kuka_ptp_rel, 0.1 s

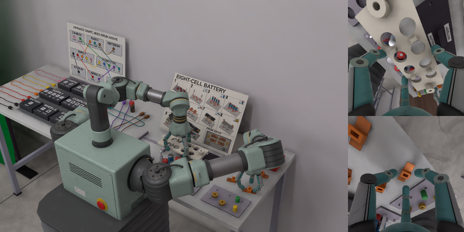R joints 101 43 -126 90 -101 72 8, 529 -304 34, 0 0 -100, -97 -26 0, 44, tips 0 -30 146, 26 15 146, -26 15 146. L joints 92 16 -94 96 -122 105 47, 481 19 123, 0 0 -100, 100 0 0, 98, tips 0 66 146, 44 -29 146, -44 -29 146. Torso joints 343. Base. Camera -717 -860 1263, 67 51 -55, 59 -81 -3

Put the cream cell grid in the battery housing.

R: GRIP(44.2)
L: PTP_REL {A1 -0.19, A2 -0.27, A3 0.26, A4 2.22, A5 -0.36, A6 0.29, A7 2.37}
L: GRIP(94.1)
